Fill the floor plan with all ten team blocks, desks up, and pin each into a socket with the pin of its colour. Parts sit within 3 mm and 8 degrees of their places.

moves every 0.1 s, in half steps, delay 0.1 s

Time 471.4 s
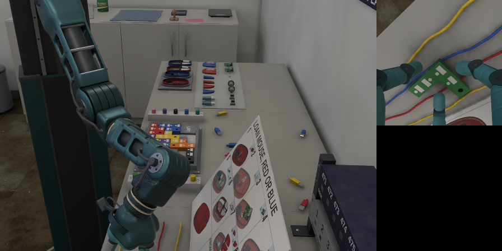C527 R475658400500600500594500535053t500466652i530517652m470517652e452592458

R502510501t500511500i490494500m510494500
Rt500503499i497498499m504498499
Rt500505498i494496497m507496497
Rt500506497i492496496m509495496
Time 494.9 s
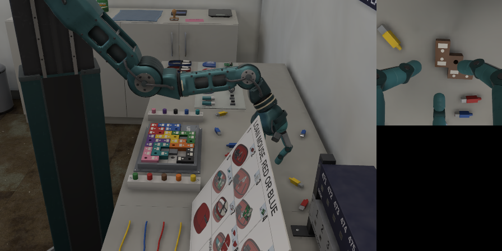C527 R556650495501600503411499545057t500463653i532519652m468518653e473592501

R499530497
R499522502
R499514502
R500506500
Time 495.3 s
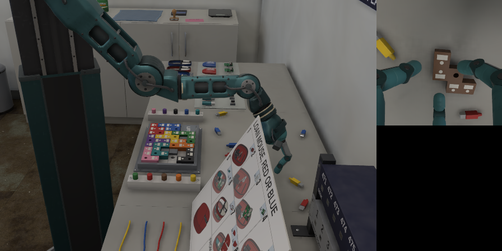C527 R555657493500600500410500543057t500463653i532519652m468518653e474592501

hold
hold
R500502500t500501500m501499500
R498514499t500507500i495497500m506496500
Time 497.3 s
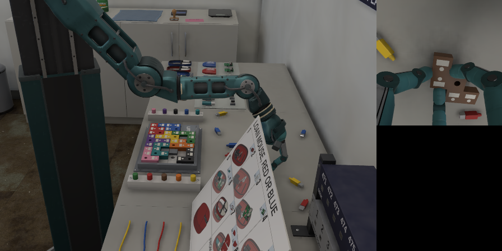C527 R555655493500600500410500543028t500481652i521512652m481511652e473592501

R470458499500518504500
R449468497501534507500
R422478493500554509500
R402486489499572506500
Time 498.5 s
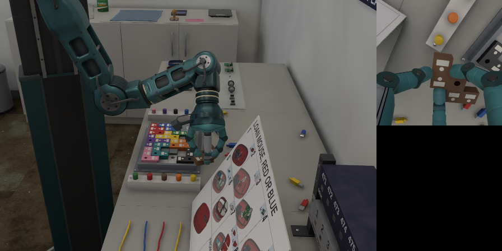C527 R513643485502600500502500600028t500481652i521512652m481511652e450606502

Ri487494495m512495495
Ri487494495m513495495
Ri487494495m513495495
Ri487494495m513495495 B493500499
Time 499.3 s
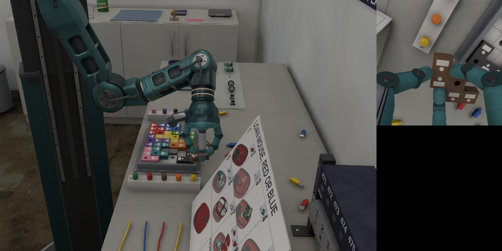C527 R510644492501600500504499600028t500481652i521512652m481511653e447606508

Ri487494494m513495494 B443501488
Ri487494494m513495494 B439501489
Ri487495495m513495495 B436501489
Ri487495495m513496495 B438501488
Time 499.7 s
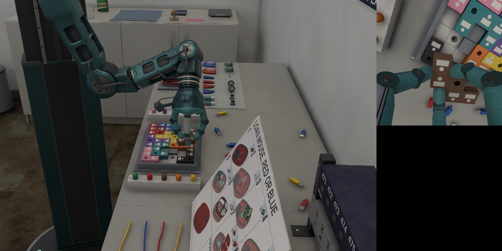C527 R500644514502600500507500600027t500481652i521512652m481511653e439606530

Rt500506498i487495495m513496495 B442501490
Ri487495494m513495494 B448500491
Ri487495494m513496494 B456500492
Ri487495494m513496494 B468500493
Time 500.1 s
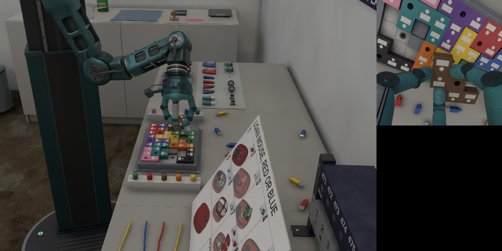C527 R492643535502600500510500599028t500481652i521512652m481511653e431606553

Ri487495494m513496494 B480500495
Ri487495495m513496495 B492500498
Ri487495495m513496495
Ri487495495m513496495
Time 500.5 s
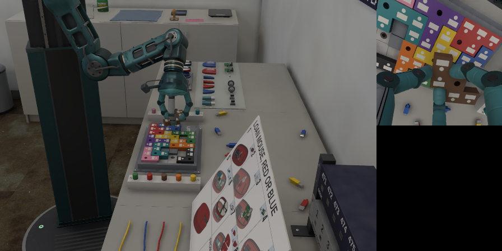C527 R490643541502600499512500599028t500481652i521512652m481511652e428606563

Ri487495495m513496495
Ri487495495m513496495
Ri487495495m513496495
Ri487495495m513496495
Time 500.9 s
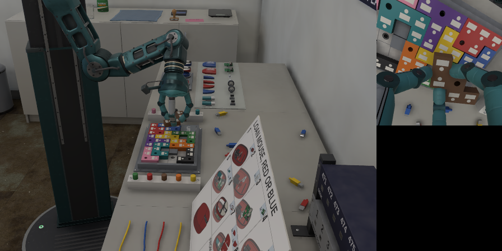C527 R490644540502600500512500599028t500481652i521512652m481511653e429606562

Ri487495495m513496495
Ri487495495m513496495
Ri487495495m513496495
R501500498i487495495m513496495
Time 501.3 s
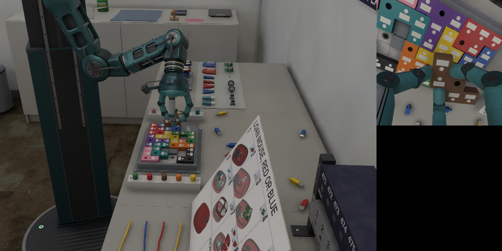C527 R490644540502600500512500599028t500481652i521512652m481511653e429606562

R500500487500504500500i487495495m513496495
R499502468500510500500i487495495m513496495
R498506440499518502500i487495495m513496495
R498508415501522503500i487495495m513496495
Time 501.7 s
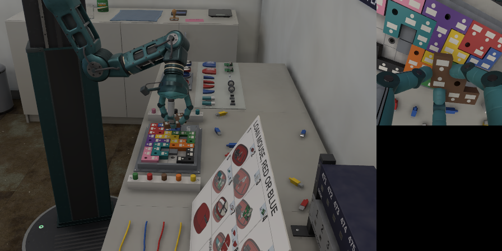C527 R490644535501600500517500599028t500481652i521512652m481511653e429606561

R495508399500526500500i487495495m513496495
R491510393500528500500i487495495m513496495
R489514409500524500500i487495495m513496495
R491518433498518499500i487495495m513496495
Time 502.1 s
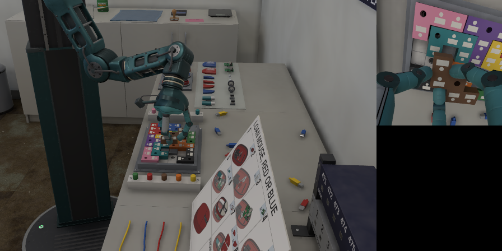C527 R489646513500600501536499593028t500481652i521512652m481511653e433603552

R494524462498510499500i487495495m513496495
R497526484i487495495m513496495
R499522496i487495495m513496495
R500514500i487495495m513496495
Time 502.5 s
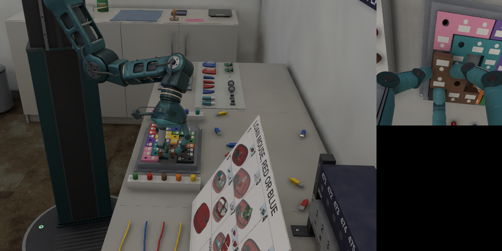C527 R488652506501600500542499591028t500481652i521512652m481511653e435602548

Ri487495495m513496495
Ri487495495m513496495
Ri487495495m513496495
Ri487495495m513496495
R500500500i487495495m513496495
R503502499501500498500i487495495m513496495
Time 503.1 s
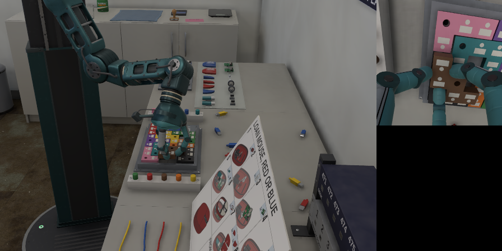C527 R488653506501600500542500591028t500481652i521512652m481511653e434602548

R503504497501498496500i487495495m513496495
R503506499i487495495m513496495
R500506500i487495495m513496495
R500506500i487495495m513496495
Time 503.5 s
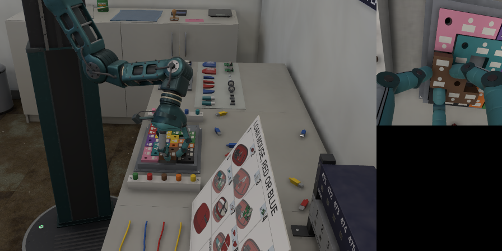C527 R488654506502600500541499591028t500481652i521512652m481511653e434602548

R499506502i487495495m513496495
Ri487495495m513497495
Ri486495495m514497495
Ri486495495m514497495
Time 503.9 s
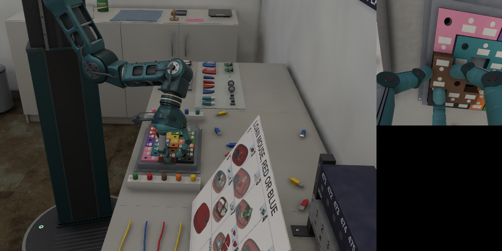C527 R488655506502600500541499591028t500481652i521512652m481511653e434602548

Rt500505498i486495494m514497495
Rt500504498i490496496m510497496
Rt500501500i496499499m504499499
Rt500499500i501500500m499500500
Rt500499500i501501500m499501500
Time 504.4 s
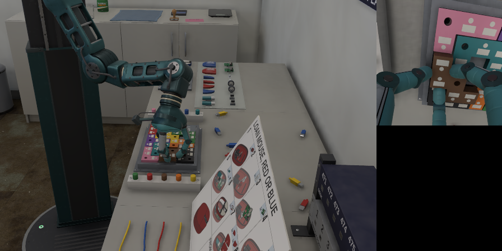C527 R488655506502600500541499591029t500480652i522513652m480511653e434602548

Rt500498500i502501500m498501500
Rt500498500i502501500
Rt500493500i505503500m495503500
Ri504502500
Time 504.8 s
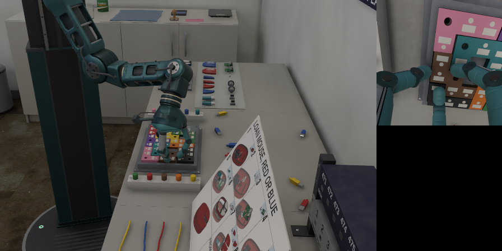C527 R488655506502600500541499591033t500478652i524514652m479512653e434602548

Rm497502499
Rt500498500
Rt500499500
R500494500
R500486500
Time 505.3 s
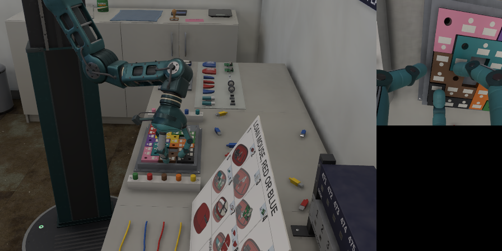C527 R488655506502600500541499591043t500472652i527516652m475514652e434602548

Ri499500500
Ri498499500
hold
hold
R500492500t500505500i496498500m504498500
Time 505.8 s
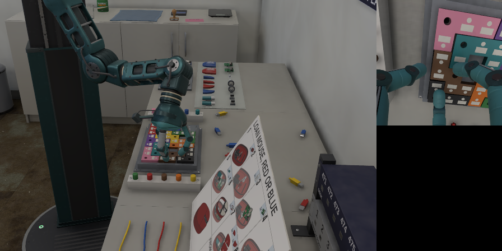C527 R488653506502600500541499591042t500471652i526515652m475514652e434602548

R499486497i496498500
R498482487502496501500i496498500
R498480474502490501500t500502499i497498499m503499499
R496480452502478501500t500505498i493496497m507496497
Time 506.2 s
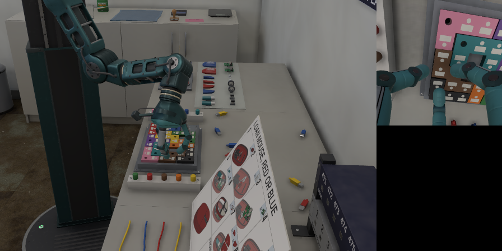C527 R488651505502600501540498592034t500476652i522513652m478513652e434602547

R492486432501468503500t500501500i499499500m501500500
R488494420499464502500t500503499i496498499m504498499
R486502419497466501500t500497501i502501502m497502502
R488510437496474501500t500498501i502501501
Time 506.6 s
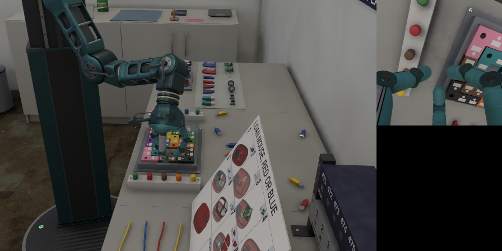C527 R487648491501600502519498598027t500478652i519511651m481511651e434600541

R494512458496482501500
R496512480498490499500
R498510493
R500506500
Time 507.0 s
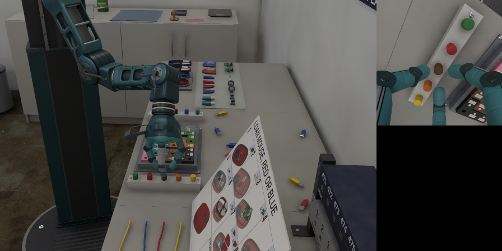C527 R485650481500600501505499600031t500476652i520512652m479512652e433599537

hold
hold
R498508499t500505500i496498500m504498500
R498518499
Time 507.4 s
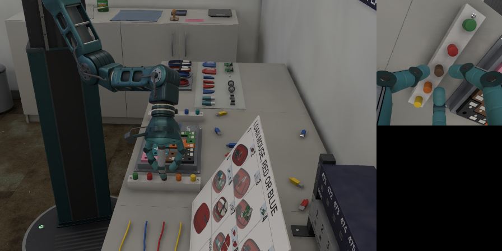C527 R485651481500600501505499600031t500476653i521512652m479512652e433600538

R498522499t500505500i496498500m504498500
R500520500t500505500i496497500m504497500
R500512500t500505500i496497500m504498500
R500504500t500505500i496497500m504498500
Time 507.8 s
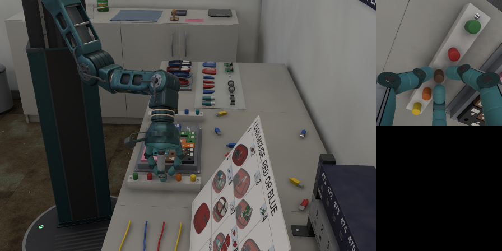C527 R485655481500600501505499600021t500482653i517510653m483510652e433600538

Rt500505500i495497500m504497500
Rt500505500i495497500m504497500
Rt500500499i498499500m501500500
Rt500505497i494497496m506497496
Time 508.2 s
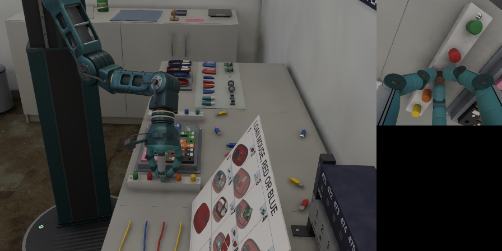C527 R485655481500600500505500600012t500487653i512507653m487508653e433600538

Rt500509495i489493493m512493493
R500494500t500513493i485491490m516491490
R500486500t500512494m515491491
R500474500
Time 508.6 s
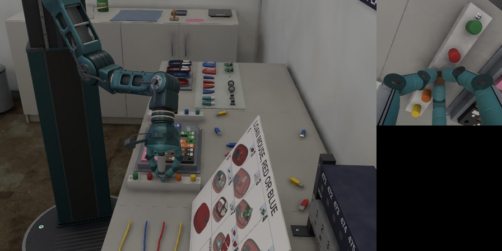C527 R485655481500600501505499600010t500488652i511507652m488507652e432600538

R499464502
R503456510500498500500
R505458521499496502500
R510468544499492502500
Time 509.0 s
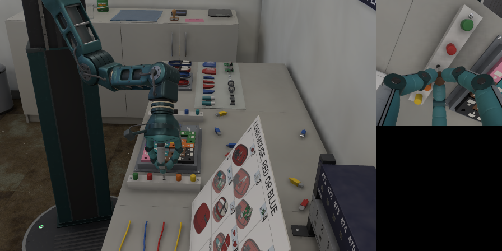C527 R485648482500600500504500600009t500488652i511506652m488507652e433600538

R512480568500488500500
R515490590502484501500
R514498600502480501500
R511506591500482500500
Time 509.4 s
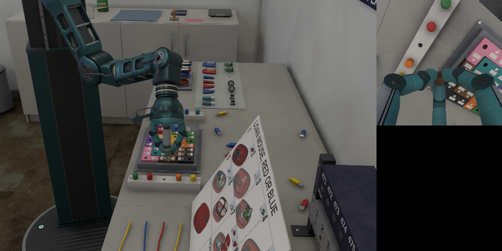C527 R487643495500600500496500600009t500488652i511506652m488507652e431602545

R507512570500486500500
R506516544503490499500
R503520522
R501518509
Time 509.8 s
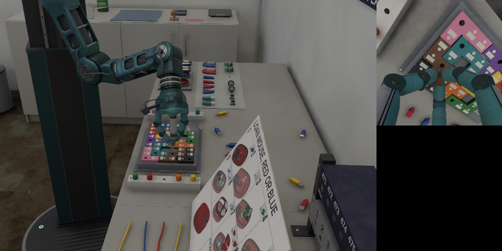C527 R489645511500600500484500599009t500488652i511506652m488507652e428606552

R499514502
hold
hold
hold
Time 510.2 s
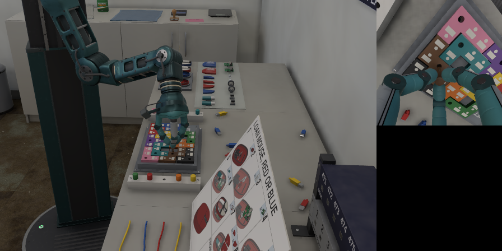C527 R489648513500600501484499599009t500488652i511506652m488507652e427606553

hold
R499504497503498499500
R499508497
R498510499
R500510500
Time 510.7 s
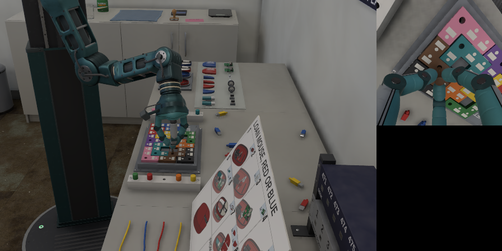C527 R489649512501600502483498599009t500488652i511506652m488507652e426606552

R500512500
R500512500
R500510500
R500510500
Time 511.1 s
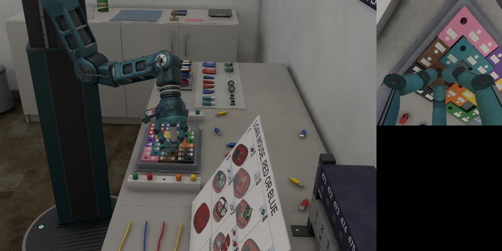C527 R489651512500600502483498599009t500488652i511506652m488507652e426606553

R500512500
R500512500
R500510500
R500508500
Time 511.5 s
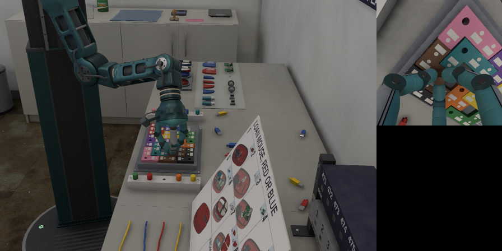C527 R489654512500600502483498599009t500488652i511506652m488507652e425607553

hold
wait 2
Rt500506497i493496496m507495496
R500498500t500501500i499500500m501500500
R500496500t500499500i501500500m499500500
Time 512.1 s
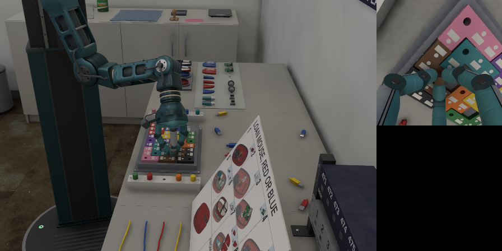C527 R489655512501600502483498599010t500488652i511506652m488507652e425607553

R500496500t500498500i501501500m499501500
R500490500t500498499i502501499m498501499
R501482498500502500500t500497499i502501499m498501499
R505474487t500491500i507504500m493504500
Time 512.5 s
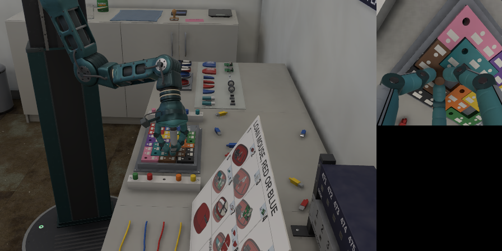C527 R489654512501600502483498599014t500486652i513508652m486508652e425607553

R508470471499504502500
R512476443499506502500m495503501
R517486415497508501500
R519494397497510501500
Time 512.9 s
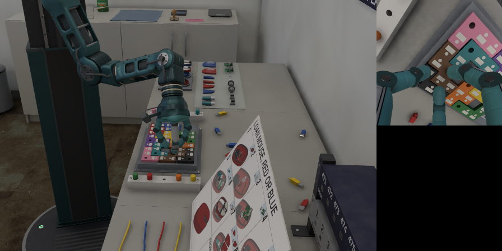C527 R491648505500600501486499599029t500477652i519511652m480512652e430604549

R516500393497510501500
R511508415498508499500
R507514443
R503514473i501500500
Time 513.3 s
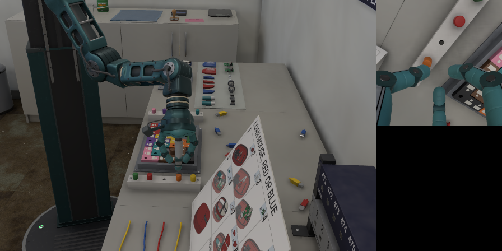C527 R494648484499600501493499600030t500477652i520512652m479512653e438597537

R499512491
hold
hold
hold
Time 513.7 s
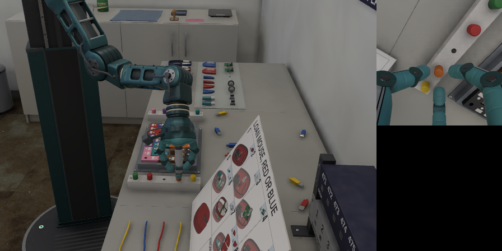C527 R494651480500600500493500600031t500477652i520512652m479512653e439595535

R500510500500502500500t500504500i496498500m505497500
R500520500
R500522500t500504500i496498500
R500520500t500504500i496498500m505497500
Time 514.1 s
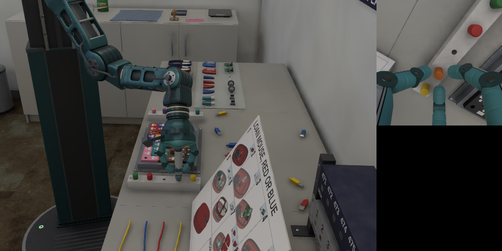C527 R494653480500600500494500600025t500479652i518511652m482510653e439595535

R499512502t500504500i496498500m505497500
Rt500504500i496498500m505497500
R500500500t500504500i496497500m505497499
Rt500504500i496497500m505497499
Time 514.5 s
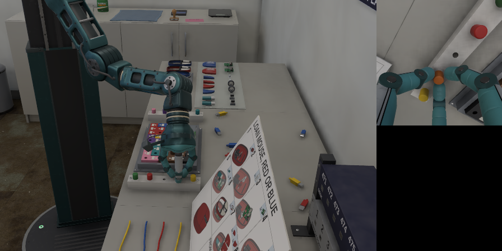C527 R494655481500600500494500600015t500484652i514508653m487507653e439595535

Rt500499500i496497500m501500499
Rt500502499i497498498m504498498
Rt500507497i492495495m510494495
R500494500t500510495i490494493m513493493
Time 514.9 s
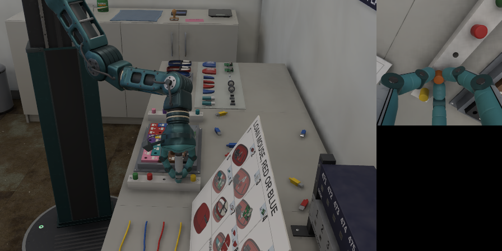C527 R494655481500600500494500600012t500484653i512507653m488507653e439595535

R500486500t500509496
R500472500
R499462502
R501458509500498500500i491495495m511493494
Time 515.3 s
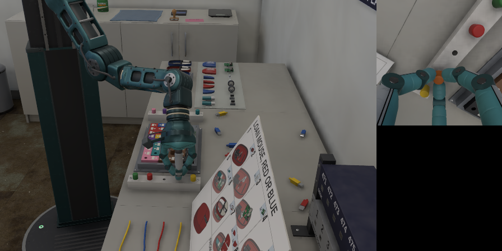C527 R495652480500600500494500600010t500486652i511506652m489506653e439595535

R500460523
R499468546499496502500
R497480571499492502500
R495492594499488502500t500509495i489494494m512492492
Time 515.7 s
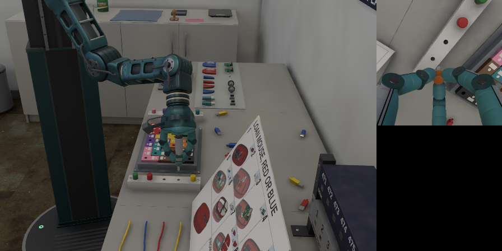C527 R494644486500600500492500600010t500486652i511506652m489506653e438597538

R492498609501486503500t500511495i488493493m514491491
R488500612502486501500t500512494i487492492m515490490
R486502607502486501500
R487506593503486499500
